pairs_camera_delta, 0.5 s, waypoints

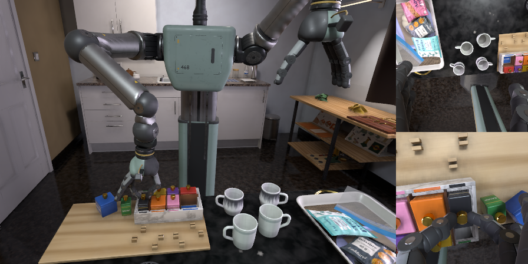R -185 211 763, -11 93 34, -99 -7 -12, 11, tips 0 -15 144, 23 82 144, 0 14 146, -23 78 145. L 274 -129 548, -2 93 36, -100 -4 3, 126, tips 0 76 145, 23 -74 147, 0 -74 147, -23 -74 147. Base. Camera 1322, 2 -93 -35

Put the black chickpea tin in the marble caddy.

R: position x=+0 y=+6 z=+2 rotation rx=+0.0 ry=+0.0 rz=+0.0 grip=-11 thumb thumb_x=+0 thumb_y=+11 thumb_z=-5 index index_x=+0 index_y=+0 index_z=+0 middle middle_x=+0 middle_y=-17 middle_z=-8 ring ring_x=+0 ring_y=+0 ring_z=+0 | L: position x=+0 y=+0 z=+0 rotation rx=+0.0 ry=+0.0 rz=-0.1 | base forward=+0 left=+0 turn_left=+0.0
